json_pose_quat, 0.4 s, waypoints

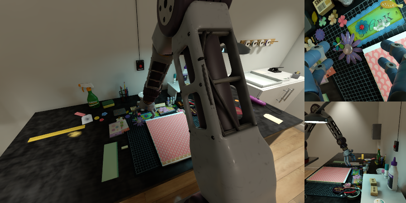R 885 11 840, 39 7 -92, -41 -88 -24, 90, tips 18 -53 146, 18 53 146, -18 53 147, -18 -53 147. Camera 316 160 1337, 78 -28 -56, -34 -94 0
{"arm": {"position": [0.885, 0.011, 0.840], "rotation": [0.080, -0.952, 0.231, -0.186], "gripper": 0.090, "thumb": [0.018, -0.053, 0.146], "index": [0.018, 0.053, 0.146], "middle": [-0.018, 0.053, 0.147], "ring": [-0.018, -0.053, 0.147]}}

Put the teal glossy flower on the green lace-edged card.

{"arm": {"position": [0.855, 0.019, 0.855], "rotation": [0.014, -0.944, 0.151, -0.293]}}
